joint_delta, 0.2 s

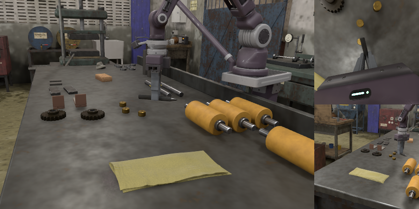R joints 12 38 -7 114 10 28 25, 439 -150 72, 0 0 -100, -78 -62 0, 14. Camera 986 524 301, -61 -74 -29, -78 63 2

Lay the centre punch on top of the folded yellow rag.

R430465491465479570544486
